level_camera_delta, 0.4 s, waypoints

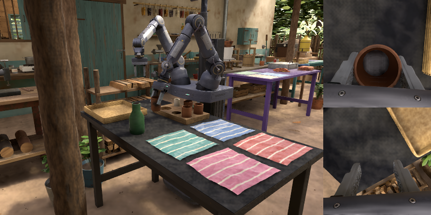R -158 237 1714, 0 100 0, -99 0 -14, 51. L -40 357 1389, -34 91 -26, -61 0 79, 59. Base. Camera 480, 0 27 96, 100 1 0

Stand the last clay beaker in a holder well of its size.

R500500500500500500500 L611503546500500500494 B500500500
